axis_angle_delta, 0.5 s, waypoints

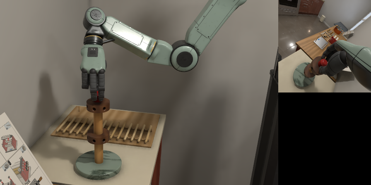R 552 200 292, 0 0 -100, -22 97 0, 29, tips 19 31 149, 31 80 150, 8 79 150, -13 48 79. Camera 246 1213 712, 15 -92 -36, -98 -17 3

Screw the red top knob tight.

position: -0.1 0.0 -0.1; rotation: 0.00 0.00 -1.00 18.5; gripper: 1.2; thumb: 0.1 1.0 -0.2; index: -0.1 -0.5 -0.1; middle: 0.0 -0.6 -0.2; ring: 0.0 0.0 -0.4
